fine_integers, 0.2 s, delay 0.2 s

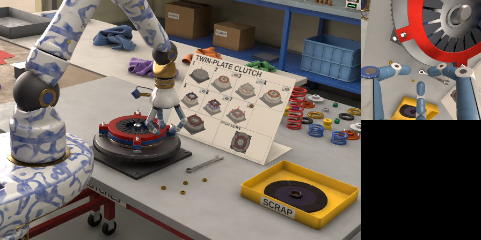R 476 -60 128, 4 -2 -100, 100 -3 5, 35, tips 0 -30 133, 20 12 133, -20 12 133. Base. Camera -734 -1134 822, 71 60 -37, 66 -75 6
47593,-5991,12838,22295,21530,336,3507,0,-3030,13342,1990,1171,13264,-2012,1157,13272,0,0,0

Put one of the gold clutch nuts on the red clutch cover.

45222,-8475,11642,19623,24195,274,2646,0,-2297,13286,1814,1042,13224,-1819,1014,13293,10,7,-1
